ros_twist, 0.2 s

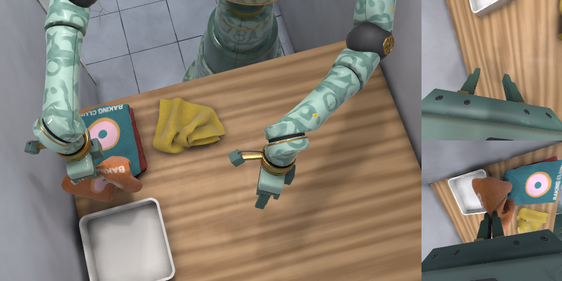R 636 -247 295, 19 9 -98, -87 -44 -21, 5. L 605 138 274, 40 -6 -92, -92 1 -40, 50. Base. Camera 766 64 1302, -24 -6 -97, -20 98 -1

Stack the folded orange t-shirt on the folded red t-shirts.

right_twist: {linear: {x: 0.004, y: -0.003, z: -0.078}, angular: {x: 0.02, y: -0.06, z: -0.04}}
right_gripper: {position: 0.004}
left_twist: {linear: {x: 0.000, y: 0.000, z: 0.000}, angular: {x: 0.00, y: 0.00, z: 0.00}}
left_gripper: {position: 0.050}
cmd_vel: {linear: {x: 0.000, y: 0.000}, angular: {z: 0.00}}
